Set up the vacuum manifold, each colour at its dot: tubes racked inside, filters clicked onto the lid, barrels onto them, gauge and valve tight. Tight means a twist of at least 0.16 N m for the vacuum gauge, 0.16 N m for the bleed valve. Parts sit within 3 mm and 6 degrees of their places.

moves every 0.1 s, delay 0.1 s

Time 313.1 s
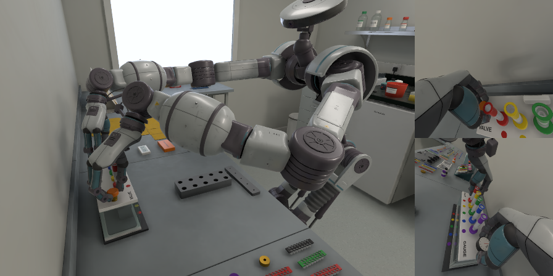C523 R408597444500600499497499400032t521531653i534585655m509583654e494545537 L439596387500600499551501586023t521462653i533420654m509418654e561566376

R501500501500523500500t501512498i499493498m500495498e487499545 L501500500500523500500t501492498i499504499m499503499e521495488
R501500501500525500500t501513497i499492498m500494498 L501500500500525501500t500490498i499505499m500504499
R501501501499526500500 L501500499501527501500t500490498
R501501501499529500500 L501500499501530500500t500489497i499506498m500505498e520494488
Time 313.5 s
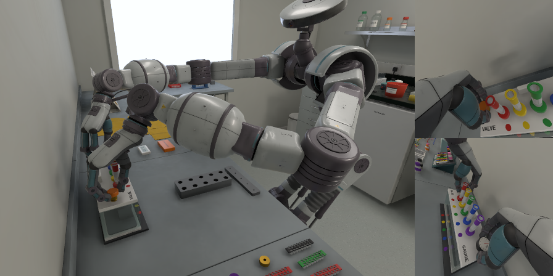C523 R408597444500600500467500405032t521531653i534584655m509583654e490545552 L439597387500600498574502567022t522462652i533420654m509419654e568565372

R501501501500531500500 L500500499501532500500t499489497i499507498m500506498e520490488
R500501500500533501500 L500500499501533501500
R501501500500535501500e500494500 L500500499501535501500
R501501500500537500500e501512491 L500500499501537501500
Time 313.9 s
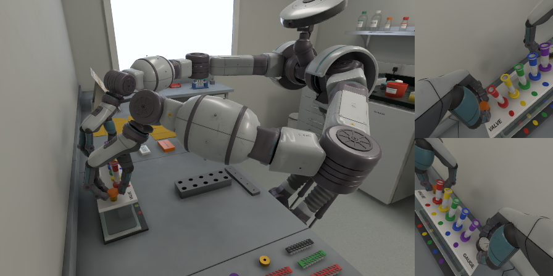C523 R408597444499600499430499429032t521531653i534584655m509583654e488538559 L439597387499600499596501528021t522461653i534421654m509420654e575562368

R500501500500538500500e503519482 L499501498501539500500
R500501500501539500500 L499501498501539500500
R500502499502539500500 L499500498501539500500
R500501499502535501500 L499500499501535501500
